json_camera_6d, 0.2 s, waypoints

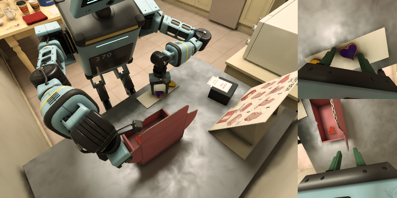R -77 173 543, 21 50 84, 59 62 -51, 36. L 63 -41 981, 5 74 67, -99 11 -5, 70. Base. Camera 1555, -3 -64 -77
{"right": {"position": [-0.077, 0.173, 0.543], "rotation": [0.778, -0.606, 0.166, 0.592, 0.620, -0.515], "gripper": 0.036}, "left": {"position": [0.063, -0.041, 0.981], "rotation": [0.107, 0.664, -0.740, -0.993, 0.108, -0.047], "gripper": 0.070}, "base": [0.000, 0.000, 0.000]}

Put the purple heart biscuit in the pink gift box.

{"right": {"position": [-0.077, 0.173, 0.543], "rotation": [0.778, -0.606, 0.166, 0.592, 0.620, -0.515], "gripper": 0.036}, "left": {"position": [0.063, -0.041, 0.981], "rotation": [0.108, 0.664, -0.740, -0.993, 0.109, -0.048], "gripper": 0.067}, "base": [0.000, 0.000, 0.000]}
